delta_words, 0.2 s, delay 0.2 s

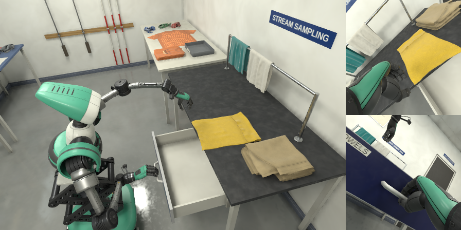R -194 1139 850, 80 57 20, 55 -82 15, 7, tips 15 39 123, 18 61 125, 4 61 125, -13 62 121, -28 57 110. L 26 876 1173, 5 100 1, -99 5 -12, 29, tips 15 -25 124, 21 -69 125, 4 -69 125, -12 -69 122, -27 -71 109. Base. Camera 1830, -4 62 78, 100 7 0

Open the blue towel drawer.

R up 1 near 2 tipaway 0 close 7t505535480i502477490m501489495r501495498l500500500 L right 0 close 1t500500500i500500500m500500500r500501500l500500500 B472501500
